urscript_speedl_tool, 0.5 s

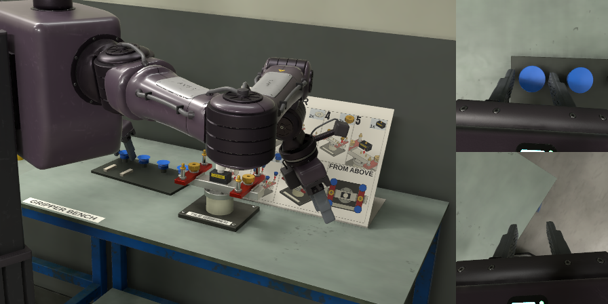R 201 531 1133, 42 91 8, 19 0 -98, 43. L -284 680 1802, 23 91 33, 83 -1 -56, 52. Base. Camera 714, 1 35 94, 100 -3 0

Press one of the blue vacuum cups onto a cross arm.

speedl(in_tool([0.000, 0.000, 0.000, 0.00, 0.00, 0.00]), a=5) # right
rq_move(155) # right
speedl(in_tool([0.000, 0.001, 0.000, 0.00, 0.00, 0.00]), a=5) # left
rq_move(228) # left
set_base([0.000, 0.000, 0.000])
